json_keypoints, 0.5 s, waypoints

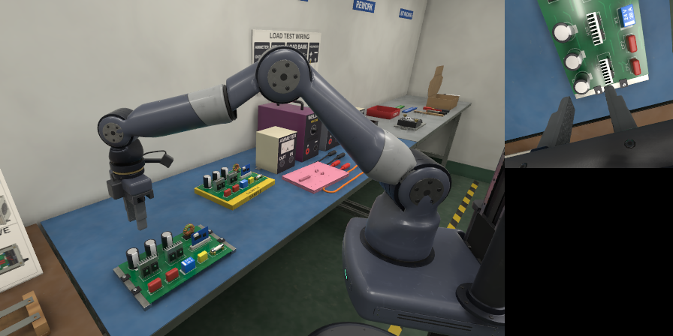R 666 125 154, 1 0 -100, -85 53 -1, 39. Base. Camera 285 620 540, 19 -89 -41, -98 -21 1
{"arm": {"points": [664.2, 124.1, 273.6, 690.6, 109.1, 153.8, 640.8, 140.0, 153.3]}, "base": [0.0, 0.0, 0.000]}

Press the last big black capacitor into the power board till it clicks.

{"arm": {"points": [642.6, 119.8, 316.4, 668.5, 104.7, 196.6, 618.8, 135.7, 196.2]}, "base": [0.0, -0.1, 0.000]}
